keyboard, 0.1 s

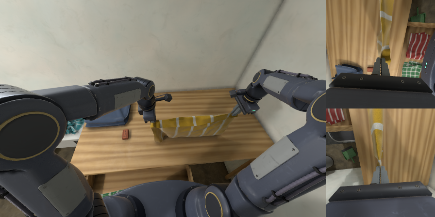R 362 507 403, -8 99 10, -10 -11 99, 2. L -50 507 363, 10 99 12, 10 11 -99, 2. Base. Head -6 49. Camera 1597, 0 76 65, 100 0 0

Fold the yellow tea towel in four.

R> a11 r13 s1 i1 x1 L> a11 r12 s1 i1 x2
